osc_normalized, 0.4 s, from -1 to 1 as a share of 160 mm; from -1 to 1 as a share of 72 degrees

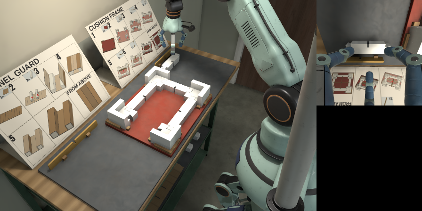R 513 -283 121, 0 1 -100, 48 88 1, 68, tips 0 -42 146, 37 21 146, -36 21 146. Base. Camera -5 645 782, 39 -60 -70, -85 -53 -1

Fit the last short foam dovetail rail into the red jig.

[0.004, -0.016, -0.328, -0.002, -0.001, -0.006, 0.05, 0.000, 0.000, 0.000, 0.000, 0.000, 0.000, 0.000, 0.000, 0.000, 0.000, 0.000, 0.000]
